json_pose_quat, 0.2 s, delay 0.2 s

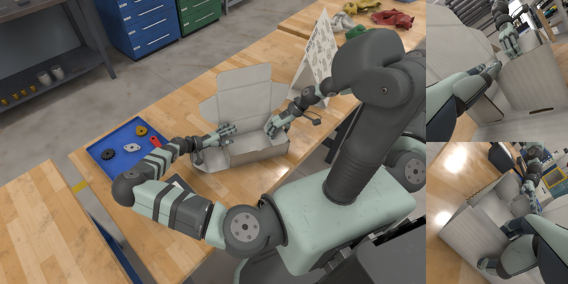R 444 -113 44, 1 8 -100, 14 99 8, 32, tips 13 17 105, 18 61 105, 3 62 105, -11 58 102. L 482 102 27, -13 -54 -84, -38 80 -46, 39, tips 56 -76 71, 28 -123 78, 5 -132 82, -22 -126 72. Base. Camera -117 311 814, 62 -17 -76, -34 -94 -7
{"right": {"position": [0.444, -0.113, 0.044], "rotation": [0.003, 0.069, 0.997, 0.039], "gripper": 0.032, "thumb": [0.013, 0.017, 0.105], "index": [0.018, 0.061, 0.105], "middle": [0.003, 0.062, 0.105], "ring": [-0.011, 0.058, 0.102]}, "left": {"position": [0.482, 0.102, 0.027], "rotation": [0.114, 0.169, -0.943, 0.264], "gripper": 0.039, "thumb": [0.056, -0.076, 0.071], "index": [0.028, -0.123, 0.078], "middle": [0.005, -0.132, 0.082], "ring": [-0.022, -0.126, 0.072]}, "base": [0.000, 0.000, 0.000]}

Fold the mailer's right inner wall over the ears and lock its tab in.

{"right": {"position": [0.444, -0.113, 0.043], "rotation": [0.003, 0.069, 0.997, 0.038], "gripper": 0.031, "thumb": [0.012, 0.018, 0.105], "index": [0.018, 0.062, 0.106], "ring": [-0.011, 0.057, 0.102]}, "left": {"position": [0.477, 0.103, 0.029], "rotation": [0.118, 0.171, -0.943, 0.259], "gripper": 0.046, "thumb": [0.060, -0.068, 0.077], "index": [0.029, -0.123, 0.079], "ring": [-0.020, -0.122, 0.080]}}
